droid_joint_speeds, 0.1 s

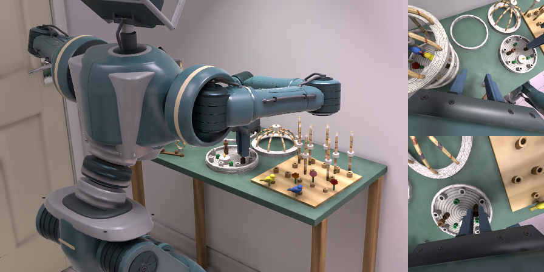R joints 83 23 -98 106 -99 82 -80, 389 -40 49, 1 0 -100, -26 -97 0, 12. L joints 96 78 -110 138 64 -50 29, 384 209 111, 43 -34 -84, -62 -78 0, 40. Torso joints 245. Base. Camera -906 -1119 864, 66 63 -41, 68 -73 -4

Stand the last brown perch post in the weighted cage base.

[0.04, 0.00, 0.03, 0.02, 0.04, 0.03, 0.01, 0.91, 0.01, 0.01, 0.00, 0.01, 0.01, -0.01, 0.00, 0.63, -0.003, 0.000, 0.000, 0.00]
